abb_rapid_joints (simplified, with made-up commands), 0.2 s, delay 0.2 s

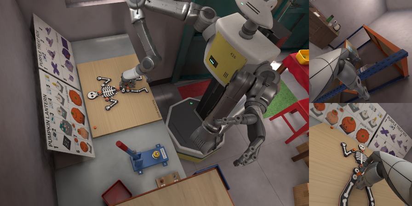R joints 85 62 -119 133 29 -78 136, 556 -240 52, 4 -2 -100, 90 -44 4, 1, tips 18 40 122, 18 65 124, 7 48 71, -11 45 63. L joints 64 18 12 136 -25 -115 91, 555 378 575, 99 -14 -3, -14 -99 8, 104, tips 9 10 133, 25 -112 135, 7 -113 135, -11 -113 131. Torso joints 690. Base. Camera 899 434 1108, -34 -40 -85, -85 51 11
T_ROB_R: MoveAbsJ [85.5,62.1,-118.8,133.5,28.8,-78.0,135.7], v10, fine, tool0;
T_ROB_R: g_MoveTo 0.8;
T_ROB_R: Set_thumb [17.9,39.5,122.0];
T_ROB_R: Set_index [18.4,65.1,123.8];
T_ROB_R: Set_middle [7.2,48.0,71.2];
T_ROB_R: Set_ring [-10.7,45.3,63.4];
T_ROB_L: MoveAbsJ [63.6,18.3,11.7,135.7,-24.5,-115.3,90.8], v10, fine, tool0;
T_ROB_L: g_MoveTo 103.7;
T_ROB_L: Set_thumb [8.8,9.9,133.1];
T_ROB_L: Set_index [24.9,-112.5,134.8];
T_ROB_L: Set_middle [6.5,-112.5,135.3];
T_ROB_L: Set_ring [-11.4,-113.2,131.3];
Set_torso [690.4];
Set_base [0.0,0.0,0.0];

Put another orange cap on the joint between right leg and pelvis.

T_ROB_R: MoveAbsJ [85.5,61.9,-118.6,133.4,29.0,-78.0,135.7], v10, fine, tool0;
T_ROB_R: g_MoveTo 0.0;
T_ROB_R: Set_thumb [16.9,42.5,121.0];
T_ROB_R: Set_index [19.1,61.1,122.3];
T_ROB_R: Set_middle [7.2,48.0,72.2];
T_ROB_R: Set_ring [-10.8,45.2,64.0];
